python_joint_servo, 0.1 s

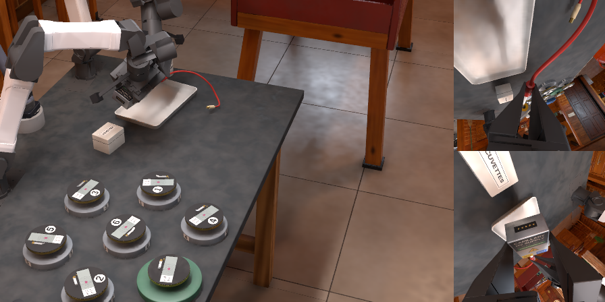R joints 37 24 77 67 51 -21, 308 7 140, -25 60 -76, -81 29 51, 57. L joints 14 -9 119 46 58 -96, 368 170 119, 21 -60 -77, 84 -30 45, 12. Camera 906 -1489 1115, -17 79 -59, 98 22 1
right.servo_j([0.647, 0.418, 1.342, 1.174, 0.884, -0.366])
right.gripper.move(0.057)
left.servo_j([0.237, -0.160, 2.081, 0.805, 1.006, -1.678])
left.gripper.move(0.012)

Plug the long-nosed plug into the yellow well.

right.gripper.move(0.047)
left.servo_j([0.249, -0.216, 2.158, 0.705, 1.001, -1.655])
left.gripper.move(0.002)
